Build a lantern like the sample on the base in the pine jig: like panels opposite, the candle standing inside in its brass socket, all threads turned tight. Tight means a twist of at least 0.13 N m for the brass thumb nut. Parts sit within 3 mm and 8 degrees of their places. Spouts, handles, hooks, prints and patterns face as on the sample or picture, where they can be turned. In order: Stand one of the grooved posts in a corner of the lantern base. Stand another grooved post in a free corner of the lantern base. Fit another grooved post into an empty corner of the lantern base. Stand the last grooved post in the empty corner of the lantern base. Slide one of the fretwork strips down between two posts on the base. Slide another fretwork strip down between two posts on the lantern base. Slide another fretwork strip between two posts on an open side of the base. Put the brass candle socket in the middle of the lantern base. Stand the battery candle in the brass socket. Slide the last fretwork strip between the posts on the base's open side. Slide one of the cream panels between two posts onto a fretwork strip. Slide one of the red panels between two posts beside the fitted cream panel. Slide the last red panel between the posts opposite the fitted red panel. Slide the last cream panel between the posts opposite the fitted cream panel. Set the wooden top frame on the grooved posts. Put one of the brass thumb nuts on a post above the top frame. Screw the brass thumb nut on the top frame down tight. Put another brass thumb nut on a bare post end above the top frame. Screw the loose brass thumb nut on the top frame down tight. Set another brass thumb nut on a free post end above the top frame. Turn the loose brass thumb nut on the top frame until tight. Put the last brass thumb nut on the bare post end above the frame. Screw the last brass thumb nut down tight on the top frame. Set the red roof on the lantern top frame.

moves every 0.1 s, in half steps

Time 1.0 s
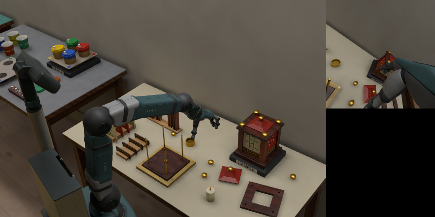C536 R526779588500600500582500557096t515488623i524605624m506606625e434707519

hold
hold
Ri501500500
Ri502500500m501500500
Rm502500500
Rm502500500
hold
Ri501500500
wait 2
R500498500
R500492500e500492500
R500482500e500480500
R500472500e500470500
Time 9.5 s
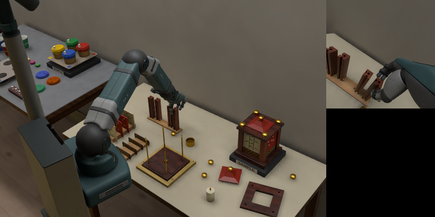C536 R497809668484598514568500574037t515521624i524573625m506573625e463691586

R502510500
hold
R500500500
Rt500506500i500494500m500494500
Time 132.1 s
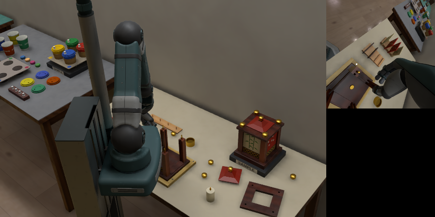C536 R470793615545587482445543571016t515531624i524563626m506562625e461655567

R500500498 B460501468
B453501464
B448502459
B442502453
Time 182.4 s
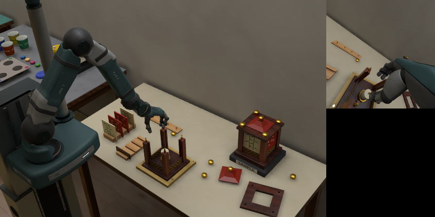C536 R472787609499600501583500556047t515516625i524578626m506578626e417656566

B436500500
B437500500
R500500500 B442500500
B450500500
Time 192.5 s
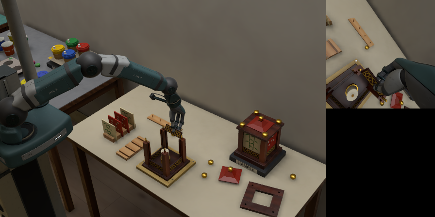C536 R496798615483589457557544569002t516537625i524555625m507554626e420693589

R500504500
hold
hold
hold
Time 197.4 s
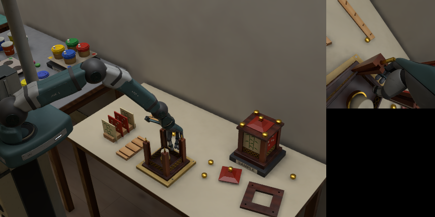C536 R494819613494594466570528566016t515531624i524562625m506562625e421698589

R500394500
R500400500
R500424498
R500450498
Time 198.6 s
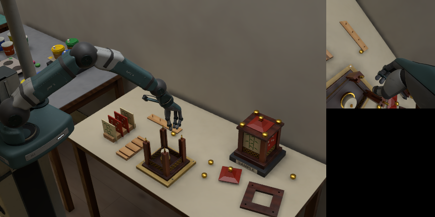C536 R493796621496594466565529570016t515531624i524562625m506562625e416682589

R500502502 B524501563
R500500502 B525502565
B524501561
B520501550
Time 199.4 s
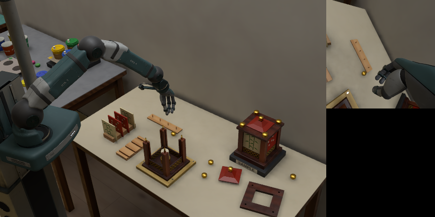C536 R489796649504594466547529583016t515531624i524562625m506562625e421682601

hold
hold
hold
R498498500
hold
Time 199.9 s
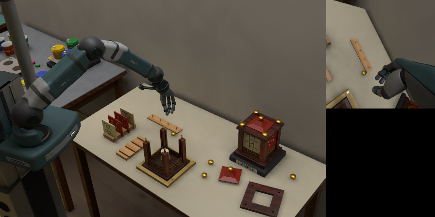C536 R489796648504594466547529583016t515531624i524562625m506562625e421682601

hold
hold
R480502511504504501500t500499500i500501500m500501500
R458506522508508499500
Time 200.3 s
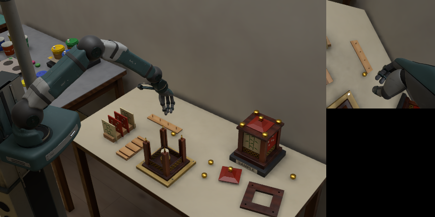C536 R486797650503594467549527583017t515531624i524563625m506563625e421682601

R436508535512510498500
R423510545516512500500
R414512550518514501500
R412512552520514501500
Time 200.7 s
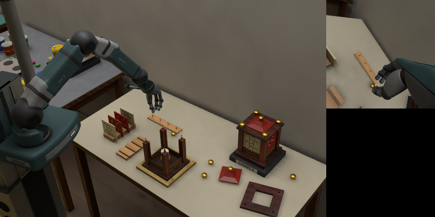C536 R470799660501598479556517581018t515530624i524563625m506563625e414677605

R412514552520512503500
R412514552520512505500
R412514552520512505500
R412512550521510507500
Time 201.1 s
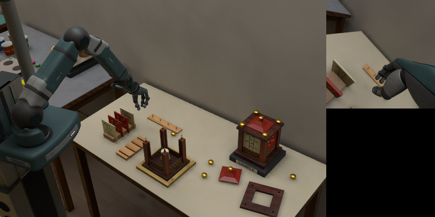C536 R452802671496600494563507578018t515530624i524563625m506563625e407675610

R412514550521510507500
R416514548521508509500
R429520540517506509500
R449522529511504506500
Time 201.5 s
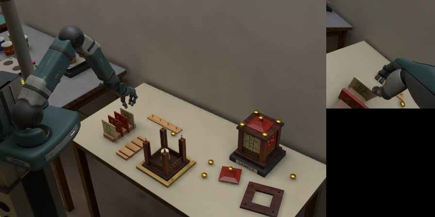C536 R437805680492599506567501574018t515530624i524563625m506563625e401677616

R471524516508502503500
R489524506
R495516503
hold
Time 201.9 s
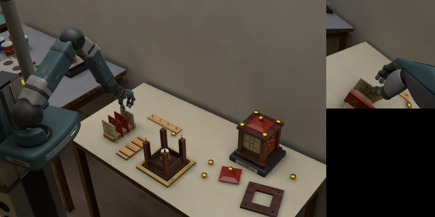C536 R434810682490599510567499574018t515530624i524563625m506563625e400680619

hold
hold
hold
R500514500
R500528500498498500500
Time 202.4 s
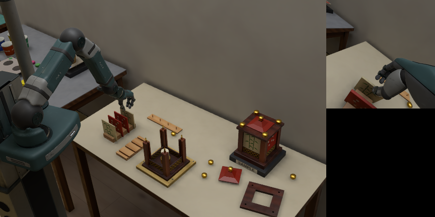C536 R433811682490599509567499574018t515530624i524563625m506563625e400681619

R500540500
R500546500
R500538500
R500524500
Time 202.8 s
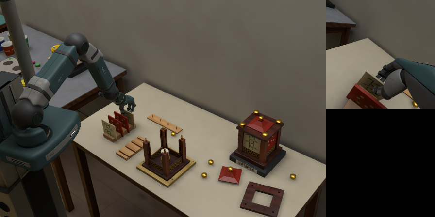C536 R433819683490599508567500575018t515530624i524563625m506563625e402688622

hold
R500502498
Rt500504500i500495500m500495500
hold
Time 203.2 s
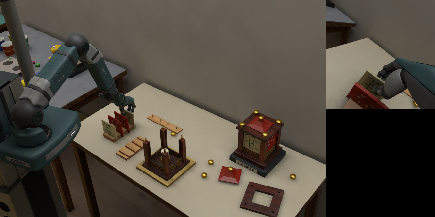C536 R434821682490599508567500574014t515532624i524561626m506561625e402689623

Rt500504500i500494500m500495500
Rt500504500i500494500m500495500
Rt500504500i500494500m500495500
Rt500504500i500494500m500495500
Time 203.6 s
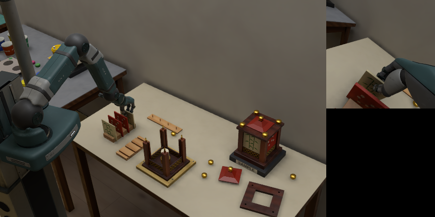C536 R434821682490599509567500574004t515536624i524555626m506555625e402689623

Rt500500501i500498499m500495500
Rt500503499i499497499m500499499
Rt501505498
Rt501508498i499496499m500498499
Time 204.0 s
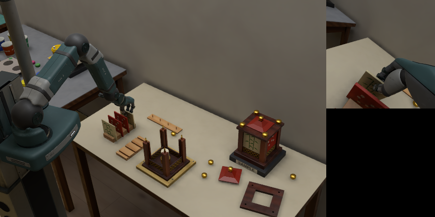C536 R434821682490599508567500574002t515536624i524554626m506554625e402689623

hold
Rt500506499
hold
R500498500
R500484500
R500468500
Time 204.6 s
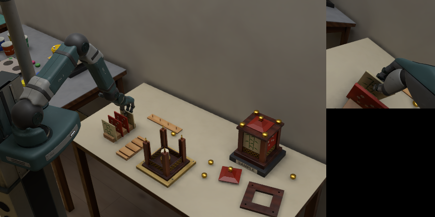C536 R434820682490599508567500574002t515536625i524553626m506554626e402688622

R500452500
R500446500
R500452500
R500464500
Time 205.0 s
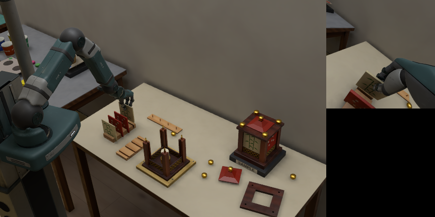C536 R434810682491599509567500574002t515536625i524553626m506554626e400680619

R498482500
R500494500
R500498500
hold
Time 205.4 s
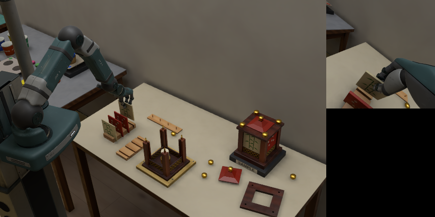C536 R434807682490599509567500574002t515536625i524553626m506554626e399678618

hold
B505500500
B513500501
B523500503
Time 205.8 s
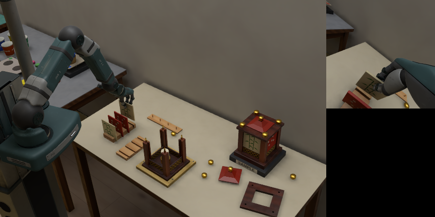C536 R435807682491599508567500574002t515536625i524553626m506554626e401678617

B533500505
B542500506
B549500507
B556501507
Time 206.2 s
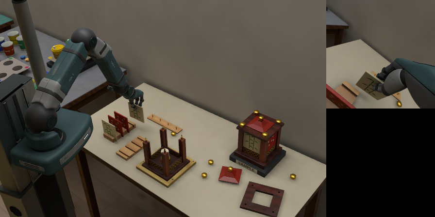C536 R449807676490599508566500575002t515536625i524553626m506554626e416678611

B562501508
B566501506
B569500506
B571500507
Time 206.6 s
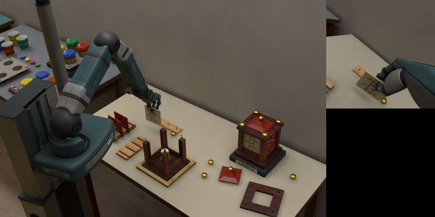C536 R469807668490599508564500577002t515536625i524553626m506554626e440678601

B571501508
B569501509
B567501506
Rt502506498i500497499m500497498 B563500505
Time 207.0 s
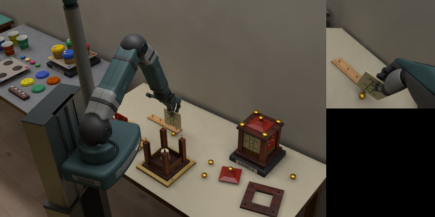C536 R496807657490599508562500578002t515536625i524553626m506554626e466678591

B558500505
B552500506
B544500506
B535500504
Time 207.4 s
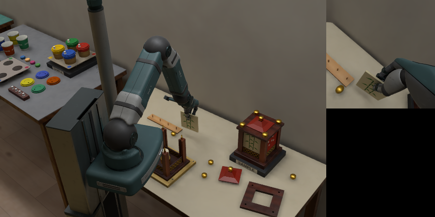C536 R516807650490599508561500579002t516536625i525553626m507554625e486678584

B527500503
B518500502
hold
hold
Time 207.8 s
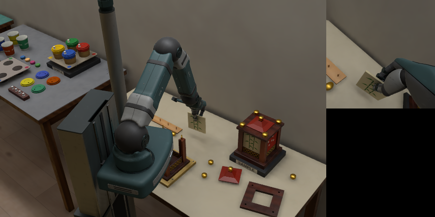C536 R523807648490599508561500580002t516536625i525553626m507554625e493678581

hold
hold
hold
hold
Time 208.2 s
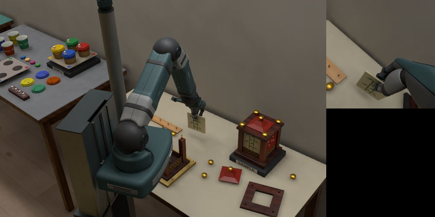C536 R522807648490599508561500580002t516536625i525553626m507554625e493678581

hold
R490486486497502504500
R478470471493504507500
R464454456488504510500
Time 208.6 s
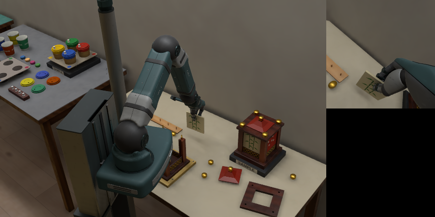C536 R520804645487599506562503579002t516536625i525553626m507554625e492675579

R455444447486506514500
R452438440484508516500
R450438438482508516500
R450438440482508516500
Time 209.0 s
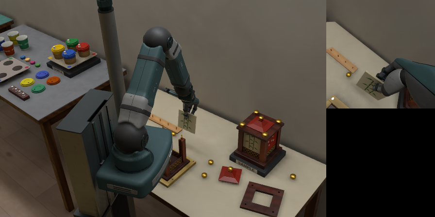C536 R510792633477597496564518574002t516536625i525553626m507554625e485661569

R450440442482508516500
R453444445482508514500
R459452450484506512500
R471476463489504508500
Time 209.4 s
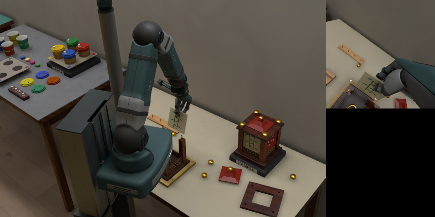C536 R500781621468594487566532568002t516536625i525553626m507554625e478651558

R481500479493502505500
R491512493
R496512499498500502500
hold
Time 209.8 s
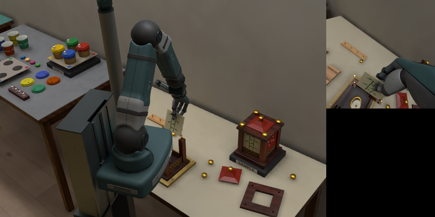C536 R497782618466592484566536566002t516536625i525553626m507554625e478651558

R500502500
hold
hold
hold
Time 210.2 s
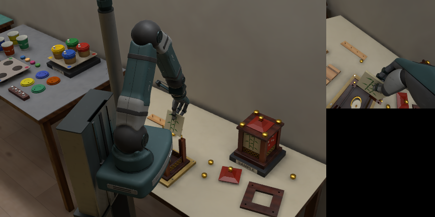C536 R497782618465592484566536566002t516536625i525553626m507554625e478651559

R502504502496500501500
R503508507489498505500
R503510507487498504500
R503508507489498505500
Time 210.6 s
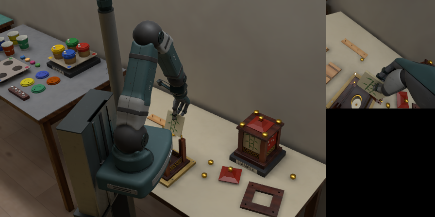C536 R498783619463590478564542564002t516536625i525553626m507554625e479653561

hold
R500502500
R500504500
R500504500
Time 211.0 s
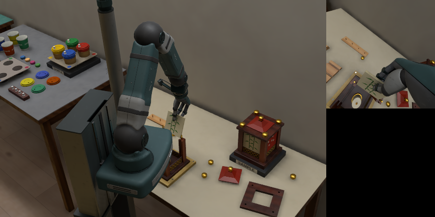C536 R498784619463589476564544563002t516536625i525553626m507554625e480654563

R498502500
R496500499504500499500
R497500495508500497500
R497500492511500495500
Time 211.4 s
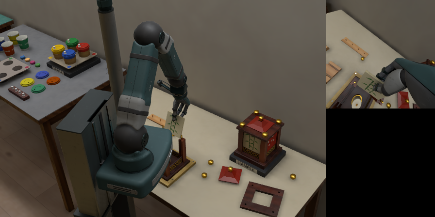C536 R497785619464591478564541565002t516536625i525553626m507554625e480654562

R499500494508500497500
R502500500
R504502503
R502504500500500500500
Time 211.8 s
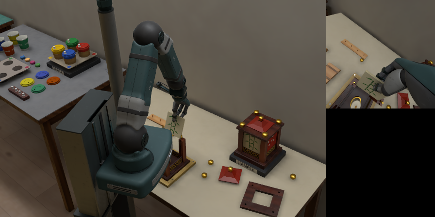C536 R498785619465592482565538566002t516536625i525553626m507554625e479653562

hold
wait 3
R500500500
hold
hold
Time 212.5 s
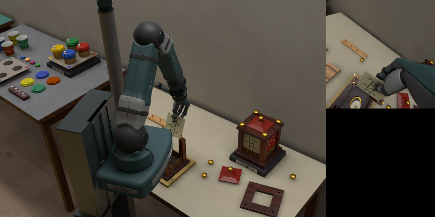C536 R498786619465592482565538566002t516536625i525553626m507554625e480654562

R489496490507496497500
R481494479511492494500
R477496474511490492500
R481502479511492494500
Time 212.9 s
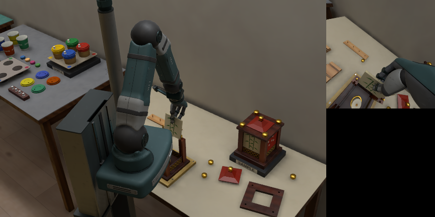C536 R495785616470594486563531571002t516536625i525553626m507554625e477651559

R486510486509494495500
R489518490507496497500
R493530493502496498500
R497542495
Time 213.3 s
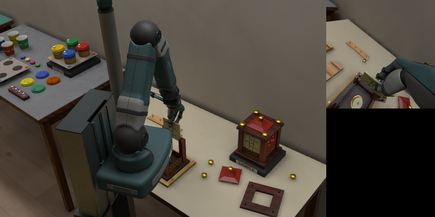C536 R493789614473596489561526575002t516536625i525553626m507553625e478652560

R498560500t500507498i498496499m500499500
R498572500
R500568500
R500554498
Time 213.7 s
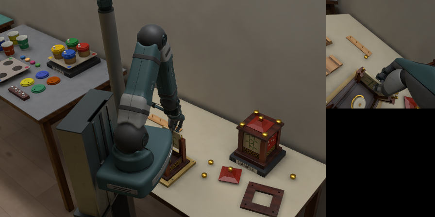C536 R493802614473596489561526575003t516536625i524553626m507554625e482661571

R498536498
R498520500
R500508500
hold
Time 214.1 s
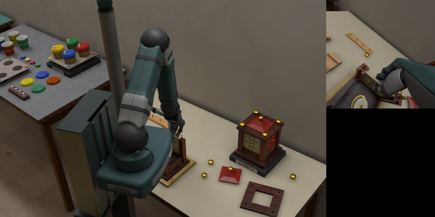C536 R493808614473596489561526575002t516536625i524553626m507553625e483665575

hold
hold
hold
R498502498500500500500t500503499i500498499m500499500
Rt501500500i500499500m500499500
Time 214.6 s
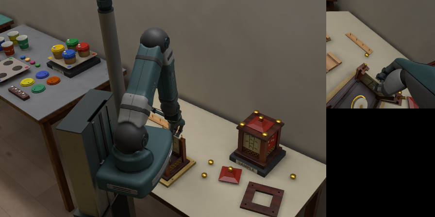C536 R493808614473596490561525575003t516535625i525553626m507553625e483665575

Rt500498500i500502500m500502500
Rt500496500i499505500m500505500
Rt500493500i500512500m500510500
R500500500t499496500i500511499
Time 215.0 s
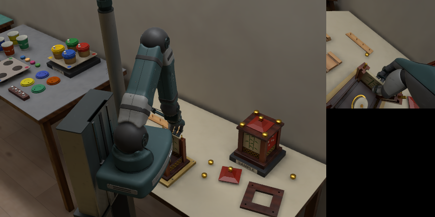C536 R493808613473596489561526575016t516530625i524561626m507560625e483665575

Rt499500500i500505499m500504500
Ri500500499
Ri500498500
hold
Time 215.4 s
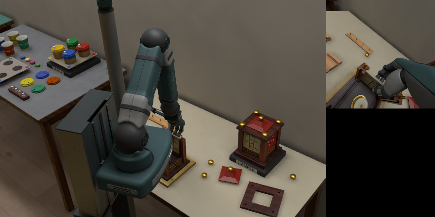C536 R493808614473596489561526575017t515531625i524563625m507562625e484665575

hold
R500474500
R500446500
R500420498
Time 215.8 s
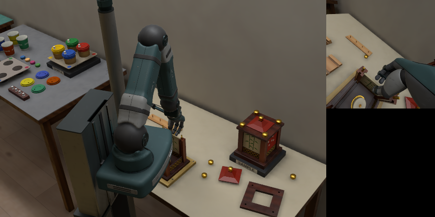C536 R493801614473596489561526575016t515531625i524562625m507562625e482661571

R498410498
R500424500
R498450500
R500476500
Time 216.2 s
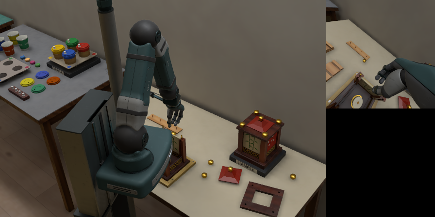C536 R493787613473596490561525575016t515531625i524562625m507562625e477651559

hold
R500500502
hold
hold
hold
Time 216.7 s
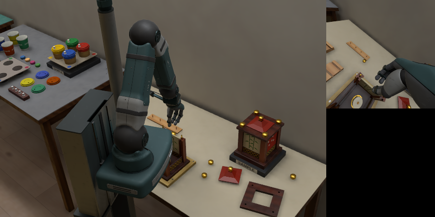C536 R493786614473596489561526575016t515531625i524562625m507562625e477651558

B497500500
B489500501
B477500501
B464500502
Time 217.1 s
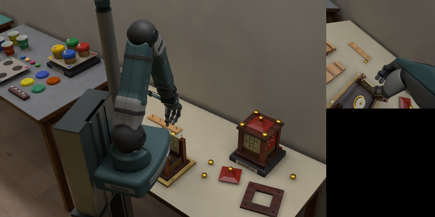C536 R489786615473596489561526575016t515531625i524562625m507562625e472651560

B453500502
B445500503
B438500503
B435500504
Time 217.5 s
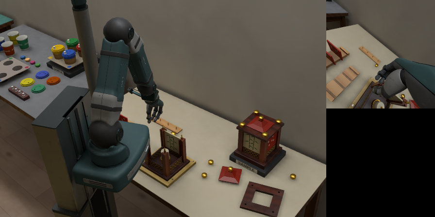C536 R467786623473596489560526576016t515531625i524562625m507562625e451651568

B434500504
B435500504
B439500503
B445500503
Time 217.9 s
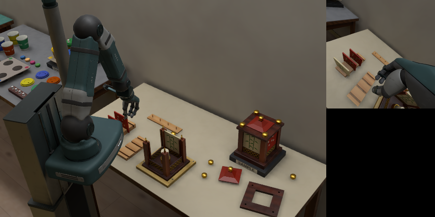C536 R440786633473596489560526576016t515531625i524562625m507562625e425651577

B454500503
B465500502
B476500501
B488500501
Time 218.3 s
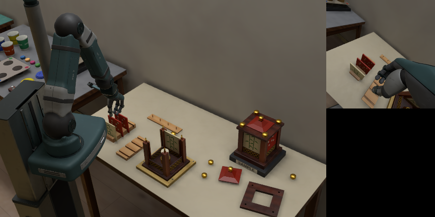C536 R425786638473596488559526576016t515531625i524562625m507562625e409651583

hold
hold
hold
hold
